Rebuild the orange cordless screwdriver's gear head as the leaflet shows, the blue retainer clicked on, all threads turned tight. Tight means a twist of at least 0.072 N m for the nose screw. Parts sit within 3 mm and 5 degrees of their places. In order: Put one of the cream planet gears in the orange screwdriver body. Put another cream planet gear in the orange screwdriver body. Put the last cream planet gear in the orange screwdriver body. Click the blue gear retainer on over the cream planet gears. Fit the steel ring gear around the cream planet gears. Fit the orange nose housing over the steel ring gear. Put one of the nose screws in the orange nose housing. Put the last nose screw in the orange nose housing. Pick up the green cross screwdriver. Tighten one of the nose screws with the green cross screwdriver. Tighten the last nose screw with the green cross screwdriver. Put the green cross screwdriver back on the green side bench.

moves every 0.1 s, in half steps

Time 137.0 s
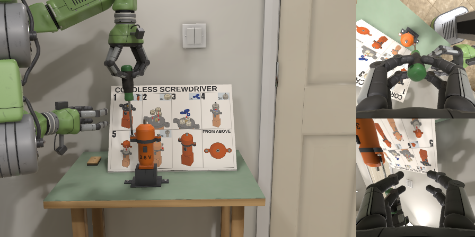C512 R438551506557506582418500557048t518468647i518532647m482532647r482468647e431537384 L463524504500600500422500437010t518516631i518490632m482487631r482510633e393484480

L496504497500480500500
L498504502500540500500
L499502504500586500500
L499502504500610500500
L499502504500614500500
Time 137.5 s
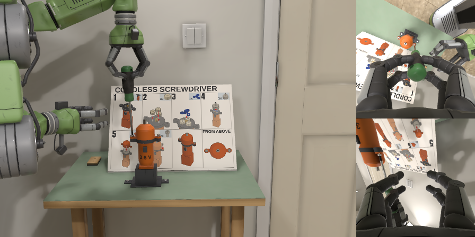C512 R438551506557506582418500557048t518468647i518532647m482532647r482468647e431537384 L463524504500600500404500470010t518516631i518490632m482487631r482510632e393482480

L502502502500614500500e500490502
L502500500500612500500e504498503
L504500501500612500500e504504501
L504502499500612500500e504502501
L502502498500614500500e502500500
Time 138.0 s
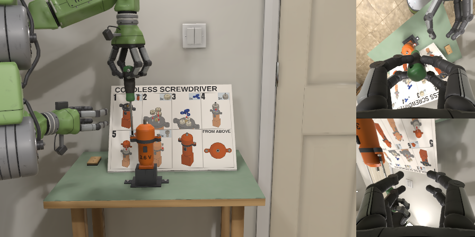C512 R438551506557507582418500557048t518468647i518532647m482532647r482468647e431538384 L464524505500600500424500565010t518516631i518490632m482487631r482510632e394480480

L503502496500614500500e502500500
L503502496500612500500e502502498
L501500494500612500500e500502498
L499502494500612500500e498502498
L499502494500614500500e498502498
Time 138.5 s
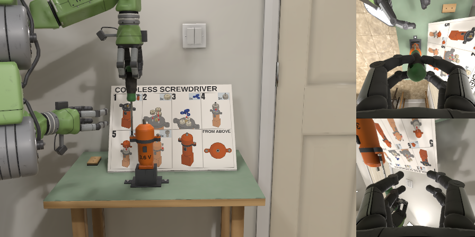C512 R438551506557506582418500557048t518468647i518532647m482532647r482468647e431538384 L465524504500600500515500599010t518516631i518490632m482487631r482510632e394480480

L499500494500614500500e498502498
L497500493500612500500e498504498
L497500493500612500500e496502497
L495500495498614500500e494502499
L495500495498614500500e494504499
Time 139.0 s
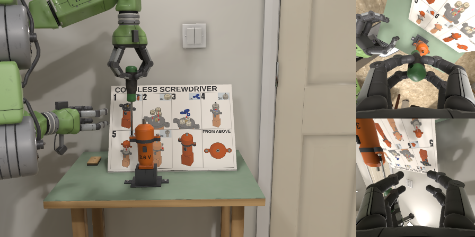C512 R438551506557506582418500557048t518468647i518532647m482532647r482468647e431538384 L465524503500600500592500540010t518516631i518490632m482487631r482510632e394480479

L493500495500614498500e494504499
L493500495500612498500e492502497
L492502497500612500500e496502499
L492500499500612500500e496502499
L492500499500606500500e498502502
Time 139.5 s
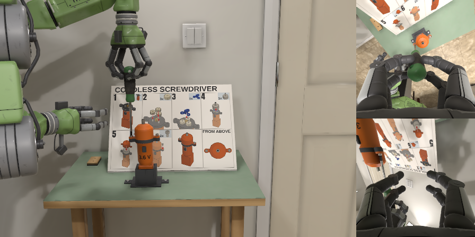C512 R438551506557506582418500557048t518468647i518532647m482532647r482468647e431538384 L464524502500600500582500443010t518516631i518490632m482487631r482510632e393481479

L494500501500568500500e496502501
hold
L498500500500504500500
hold
L498500500500498500500
